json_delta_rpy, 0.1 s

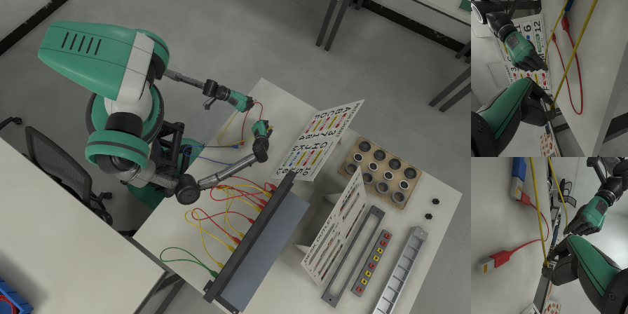R 566 104 56, 59 56 -59, -69 72 0, 3, tips 15 32 124, 16 57 126, 7 44 63, -10 43 56, -22 42 51. L 474 219 80, 62 54 -58, -65 76 0, 2, tips 12 -34 125, 16 -57 126, 7 -45 63, -10 -43 56, -22 -42 51. Base. Camera 474 -532 1310, -4 36 -93, 100 9 0

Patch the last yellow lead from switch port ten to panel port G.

{"right": {"position": {"x": 0.5, "y": -0.8, "z": 18.4}, "grip": 0.00}, "left": {"position": {"x": -0.5, "y": -1.0, "z": 18.0}, "grip": 0.00}}
